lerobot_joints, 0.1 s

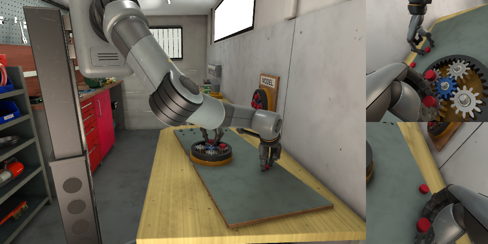R joints 11 49 -34 90 53 -38 -8, 554 -299 882, -1 0 -100, 87 50 -1, 37, tips 17 20 124, 26 73 125, 6 73 125, -13 40 66. L joints 46 33 -88 102 17 -45 53, 443 -81 924, 0 0 -100, -65 76 0, 19, tips 16 -29 123, 25 -64 124, 6 -64 124, -14 -42 56. Torso joints 842. Base. Camera -20 -846 1278, 38 88 -29, 92 -40 -2
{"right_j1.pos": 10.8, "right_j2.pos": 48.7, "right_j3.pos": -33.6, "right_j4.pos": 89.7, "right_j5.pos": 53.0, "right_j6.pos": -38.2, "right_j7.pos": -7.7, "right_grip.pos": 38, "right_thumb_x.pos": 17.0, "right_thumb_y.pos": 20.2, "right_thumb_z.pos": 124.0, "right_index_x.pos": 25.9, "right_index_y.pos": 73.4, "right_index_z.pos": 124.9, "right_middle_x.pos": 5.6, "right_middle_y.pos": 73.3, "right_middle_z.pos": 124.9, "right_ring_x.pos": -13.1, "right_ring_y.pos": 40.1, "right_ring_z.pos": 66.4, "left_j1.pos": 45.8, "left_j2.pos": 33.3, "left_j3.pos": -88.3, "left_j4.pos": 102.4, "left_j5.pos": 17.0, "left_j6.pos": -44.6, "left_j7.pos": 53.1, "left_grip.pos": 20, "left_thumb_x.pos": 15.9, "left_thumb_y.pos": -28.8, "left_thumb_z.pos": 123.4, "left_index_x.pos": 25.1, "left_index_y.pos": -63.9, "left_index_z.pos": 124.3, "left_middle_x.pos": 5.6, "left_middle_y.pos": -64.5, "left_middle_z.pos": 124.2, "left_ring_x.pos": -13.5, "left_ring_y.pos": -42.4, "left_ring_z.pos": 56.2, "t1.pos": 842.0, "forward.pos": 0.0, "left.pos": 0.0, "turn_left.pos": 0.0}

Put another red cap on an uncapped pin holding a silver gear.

{"right_j1.pos": 10.9, "right_j2.pos": 48.3, "right_j3.pos": -33.8, "right_j4.pos": 89.0, "right_j5.pos": 53.1, "right_j6.pos": -37.8, "right_j7.pos": -8.0, "right_grip.pos": 39, "right_thumb_x.pos": 17.1, "right_thumb_y.pos": 19.8, "right_thumb_z.pos": 124.1, "right_index_x.pos": 26.0, "right_index_y.pos": 73.3, "right_index_z.pos": 125.0, "right_middle_x.pos": 5.6, "right_middle_y.pos": 73.4, "right_middle_z.pos": 125.0, "right_ring_x.pos": -13.1, "right_ring_y.pos": 40.1, "right_ring_z.pos": 66.5, "left_j1.pos": 45.8, "left_j2.pos": 33.3, "left_j3.pos": -88.3, "left_j4.pos": 102.3, "left_j5.pos": 17.0, "left_j6.pos": -44.6, "left_j7.pos": 53.1, "left_grip.pos": 4, "left_thumb_x.pos": 17.4, "left_thumb_y.pos": -43.0, "left_thumb_z.pos": 119.5, "left_index_x.pos": 24.1, "left_index_y.pos": -56.2, "left_index_z.pos": 122.1, "left_middle_x.pos": 5.6, "left_middle_y.pos": -57.8, "left_middle_z.pos": 121.8, "left_ring_x.pos": -13.3, "left_ring_y.pos": -41.7, "left_ring_z.pos": 56.7, "t1.pos": 842.0, "forward.pos": 0.0, "left.pos": 0.0, "turn_left.pos": 0.0}
